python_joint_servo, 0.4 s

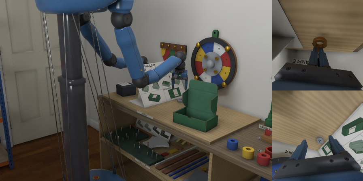R joints 4 13 102 12 -102 -38, 554 -201 166, 23 18 -96, -61 79 0, 73. L joints 3 29 59 8 -59 -17, 712 216 81, 49 -10 -87, 21 98 0, 9. Torso joints 739. Base. Camera -803 -1442 685, 60 75 -29, 78 -62 0
right.servo_j([0.061, 0.230, 1.779, 0.201, -1.775, -0.659])
right.gripper.move(0.073)
left.servo_j([0.045, 0.504, 1.030, 0.146, -1.030, -0.296])
left.gripper.move(0.009)
torso.move(0.739)
base.move(0.000, 0.000, 0.000)

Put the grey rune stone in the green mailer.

right.servo_j([-0.036, 0.392, 1.364, 0.197, -1.530, -0.710])
left.servo_j([0.046, 0.504, 1.030, 0.147, -1.030, -0.297])
left.gripper.move(0.000)
